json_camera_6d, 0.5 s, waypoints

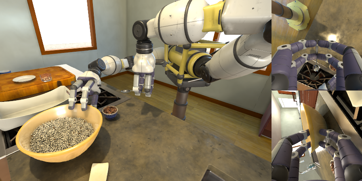R -265 92 646, -4 73 -68, 2 68 73, 27, tips 29 -30 234, 29 22 234, -29 20 234, -29 -26 234. L 52 15 783, 4 87 49, -25 49 -84, 5, tips 29 16 210, 29 -14 211, -29 -12 210, -29 13 210. Camera 466, 3 -90 -43
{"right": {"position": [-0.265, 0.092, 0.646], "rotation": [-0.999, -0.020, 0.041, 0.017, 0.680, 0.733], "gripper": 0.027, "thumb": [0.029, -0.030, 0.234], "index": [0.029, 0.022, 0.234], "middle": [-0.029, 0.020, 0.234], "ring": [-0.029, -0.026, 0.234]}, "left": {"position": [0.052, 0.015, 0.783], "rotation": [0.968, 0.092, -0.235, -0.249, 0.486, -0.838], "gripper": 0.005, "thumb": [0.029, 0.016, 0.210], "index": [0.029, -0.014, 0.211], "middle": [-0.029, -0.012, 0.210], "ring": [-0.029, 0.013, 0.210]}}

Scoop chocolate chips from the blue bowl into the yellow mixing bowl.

{"right": {"position": [-0.265, 0.091, 0.646], "rotation": [-0.999, -0.020, 0.040, 0.015, 0.688, 0.725], "gripper": 0.012, "thumb": [0.029, -0.026, 0.233], "index": [0.029, 0.016, 0.232], "middle": [-0.029, 0.015, 0.232], "ring": [-0.029, -0.019, 0.232]}, "left": {"position": [0.023, -0.028, 0.762], "rotation": [0.982, -0.184, -0.051, 0.061, 0.554, -0.830], "gripper": 0.000, "thumb": [0.030, 0.006, 0.204], "index": [0.029, 0.003, 0.201], "middle": [-0.029, 0.002, 0.202], "ring": [-0.029, -0.003, 0.201]}}
